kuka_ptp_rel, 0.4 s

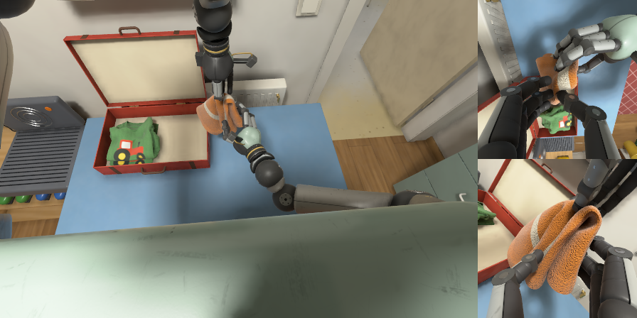R joints 20 34 -81 107 51 -18 73, 544 -18 240, 92 38 -8, 34 -66 67, 34, tips 0 -32 145, 23 41 146, 0 19 147, -23 21 147. L joints 106 6 -113 80 -72 19 154, 568 9 322, 0 0 -100, -98 17 0, 4, tips 0 8 144, 23 -18 147, 0 -13 146, -23 -18 147. Torso joints 819. Base. Head -5 64. Camera 117 -6 804, 44 -4 -90, -8 -100 0

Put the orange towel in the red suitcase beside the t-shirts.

R: PTP_REL {A1 0.00, A2 0.10, A3 0.03, A4 0.06, A5 -0.04, A6 0.01, A7 0.05}
R: GRIP(16.5)
R: SET_thumb({thumb_x 0.0, thumb_y 10.3, thumb_z -0.1})
R: SET_index({index_x 0.0, index_y -6.5, index_z -0.4})
R: SET_middle({middle_x 0.0, middle_y -8.7, middle_z -2.9})
R: SET_ring({ring_x 0.0, ring_y -4.3, ring_z -0.1})
L: GRIP(0.0)
